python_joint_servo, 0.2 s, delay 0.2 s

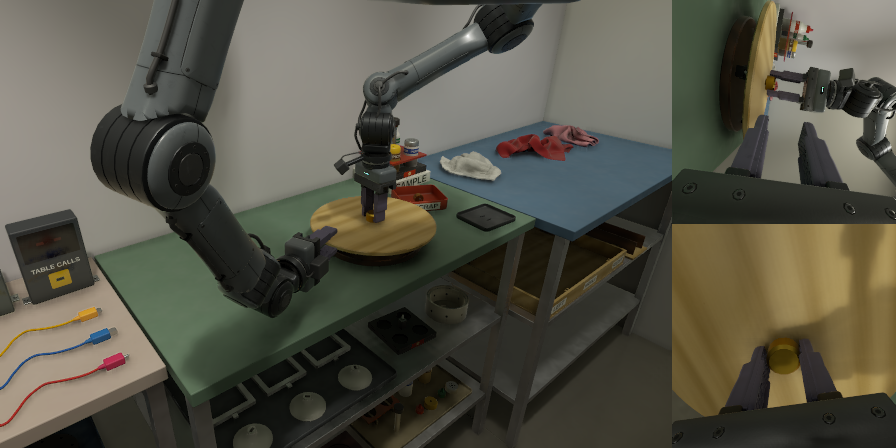R joints 51 20 -100 79 -58 -31 -138, 362 -88 75, 0 0 -100, 98 19 0, 34. L joints -18 30 -48 73 1 51 -84, 234 86 103, 60 -80 -2, 1 -2 100, 34. Torso joints 712. Base. Camera -534 423 569, 81 -37 -45, -42 -91 1
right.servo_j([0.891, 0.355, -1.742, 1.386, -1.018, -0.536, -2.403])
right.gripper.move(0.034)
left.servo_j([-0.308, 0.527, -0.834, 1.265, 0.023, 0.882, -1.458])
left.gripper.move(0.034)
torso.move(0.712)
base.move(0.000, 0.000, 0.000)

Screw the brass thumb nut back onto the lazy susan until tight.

right.servo_j([0.827, 0.368, -1.643, 1.376, -1.047, -0.592, -2.085])
right.gripper.move(0.000)
